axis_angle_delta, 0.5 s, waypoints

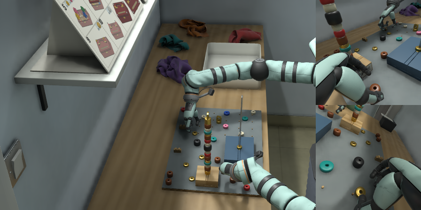R 686 -111 38, -24 10 -97, 37 93 0, 25, tips 13 13 91, 13 65 91, 5 36 63. L 522 167 53, -21 -53 -82, -93 36 0, 25, tips 13 -13 104, 13 -65 105, 5 -37 62. Base. Camera 516 1463 1176, 17 -83 -54, -98 -16 -5

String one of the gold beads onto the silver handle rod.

right position: 0.0 -0.1 -1.8; gripper: 1.7; thumb: 0.1 0.5 0.0; index: 0.1 -0.5 0.1; middle: 0.0 0.0 -0.1
left position: 0.0 0.0 0.0; gripper: 2.5; thumb: 0.0 0.1 0.0; index: 0.0 0.0 0.0; middle: 0.0 0.0 0.0
base: 0.0 0.0 0.0
